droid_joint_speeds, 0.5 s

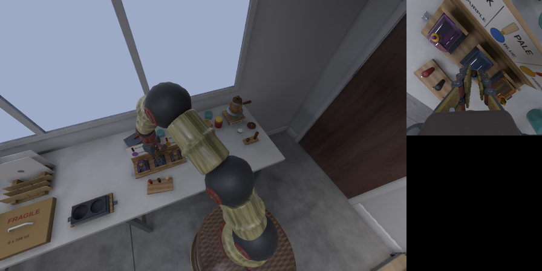R joints -21 34 20 91 0 34 -25, 596 214 939, 0 0 -100, 71 -71 0, 13. Torso joints 324. Base. Camera 47 165 1807, 55 -25 -80, -41 -91 0

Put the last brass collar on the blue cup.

[0.00, 0.00, 0.00, 0.00, 0.00, 0.01, 0.00, 0.81, 0.000, 0.000, 0.000, 0.000]
